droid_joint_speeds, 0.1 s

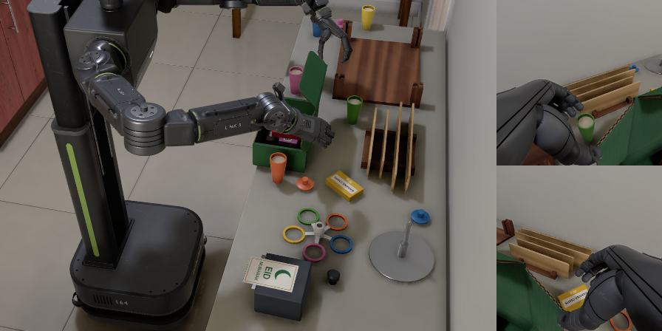R joints 105 55 -109 92 97 -34 49, 622 -197 200, 2 55 -84, 100 -3 1, 52, tips 12 7 104, 17 71 106, 3 71 105, -11 71 102, -23 73 91. L joints 67 40 -51 82 78 -61 36, 646 150 201, -5 -56 -83, -99 11 -1, 52, tips 13 -7 104, 18 -71 105, 3 -72 105, -10 -72 102, -23 -74 92. Torso joints 712. Base. Camera 664 -1465 1257, -12 72 -68, 99 16 0

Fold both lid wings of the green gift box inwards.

[-0.26, -0.31, 0.26, -0.46, 0.52, -0.09, -0.91, 0.36, 0.011, 0.005, 0.000, 0.000, 0.000, 0.000, 0.000, 0.000, 0.000, 0.000, 0.000, 0.000, 0.000, 0.000, 0.000, 0.11, -0.35, 0.02, -0.53, 0.20, -0.07, -0.65, 0.36, 0.000, 0.000, 0.000, 0.000, 0.000, 0.000, 0.000, 0.000, 0.000, 0.000, 0.000, 0.000, 0.000, 0.000, 0.000, 0.000, 0.000, 0.000, 0.00]
